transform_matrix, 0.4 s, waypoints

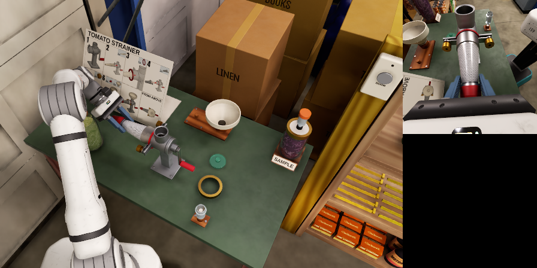R 579 69 148, -28 -65 -71, -92 40 0, 42. Camera -137 -260 1111, 59 4 -81, 9 -100 2
matrix: -0.281 -0.917 -0.281 0.579 -0.648 0.398 -0.650 0.069 0.708 0.000 -0.706 0.148; gripper: 0.042

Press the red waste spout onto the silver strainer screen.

matrix: -0.279 -0.918 -0.283 0.579 -0.646 0.397 -0.652 0.069 0.711 0.001 -0.703 0.156; gripper: 0.028
